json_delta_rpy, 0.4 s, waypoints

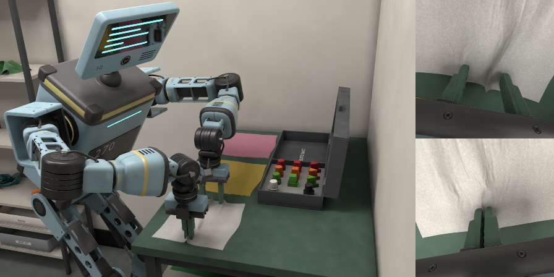R 514 -165 14, 0 1 -100, 97 23 0, 2. L 483 22 23, 1 1 -100, -97 -24 -1, 46. Base. Camera 1105 -1007 718, -48 79 -37, 86 50 -5

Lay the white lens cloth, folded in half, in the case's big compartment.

{"right": {"position": {"x": 0.4, "y": -1.4, "z": -3.1}, "rotation": {"roll": -0.2, "pitch": 0.0, "yaw": -0.1}, "grip": 0.00}, "left": {"position": {"x": 7.2, "y": 2.3, "z": 10.7}, "grip": 0.64}}
